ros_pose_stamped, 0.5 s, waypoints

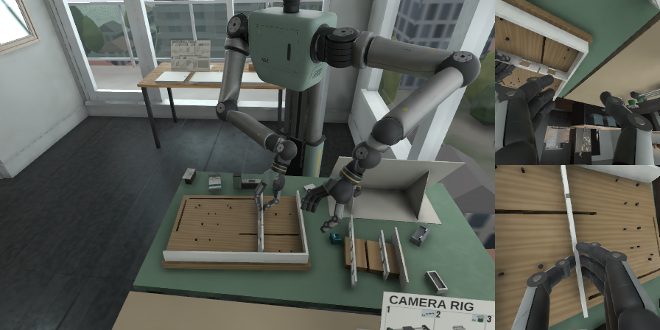R 436 184 79, 58 -2 -82, 52 -76 39, 0, tips 0 -9 144, 23 7 146, 0 8 146, -23 9 147. L 474 431 217, 49 -27 -83, 49 87 0, 71, tips 0 46 145, 23 -44 146, 0 -43 147, -23 -44 146. Base. Camera 1057 698 868, -59 -55 -59, -67 74 -3
right_pose: {position: {x: 0.4360, y: 0.1840, z: 0.0786}, orientation: {x: 0.894, y: 0.328, z: 0.280, w: 0.117}}
right_gripper: {position: 0.0000}
right_thumb: {thumb_x: 0.0000, thumb_y: -0.0094, thumb_z: 0.1444}
right_index: {index_x: 0.0230, index_y: 0.0069, index_z: 0.1458}
right_middle: {middle_x: 0.0000, middle_y: 0.0080, middle_z: 0.1464}
right_ring: {ring_x: -0.0230, ring_y: 0.0085, ring_z: 0.1466}
left_pose: {position: {x: 0.4740, y: 0.4306, z: 0.2169}, orientation: {x: 0.240, y: 0.926, z: -0.073, w: 0.283}}
left_gripper: {position: 0.0713}
left_thumb: {thumb_x: 0.0000, thumb_y: 0.0456, thumb_z: 0.1450}
left_index: {index_x: 0.0230, index_y: -0.0441, index_z: 0.1464}
left_middle: {middle_x: 0.0000, middle_y: -0.0434, middle_z: 0.1466}
left_ring: {ring_x: -0.0230, ring_y: -0.0440, ring_z: 0.1465}
base: {forward: 0.0000, left: 0.0000, turn_left: 0.000}

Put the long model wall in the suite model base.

right_pose: {position: {x: 0.4404, y: 0.1704, z: 0.0771}, orientation: {x: 0.916, y: 0.323, z: 0.239, w: 0.013}}
right_thumb: {thumb_x: 0.0000, thumb_y: 0.0156, thumb_z: 0.1294}
right_index: {index_x: 0.0230, index_y: -0.0079, index_z: 0.1384}
right_middle: {middle_x: 0.0000, middle_y: -0.0090, middle_z: 0.1374}
right_ring: {ring_x: -0.0230, ring_y: -0.0075, ring_z: 0.1394}
left_pose: {position: {x: 0.4732, y: 0.4303, z: 0.2169}, orientation: {x: 0.240, y: 0.926, z: -0.072, w: 0.283}}
left_gripper: {position: 0.0719}
left_thumb: {thumb_x: 0.0000, thumb_y: 0.0460, thumb_z: 0.1445}
left_index: {index_x: 0.0230, index_y: -0.0444, index_z: 0.1463}
left_middle: {middle_x: 0.0000, middle_y: -0.0436, middle_z: 0.1465}
left_ring: {ring_x: -0.0230, ring_y: -0.0443, ring_z: 0.1464}
base: {forward: 0.0004, left: 0.0002, turn_left: 0.000}
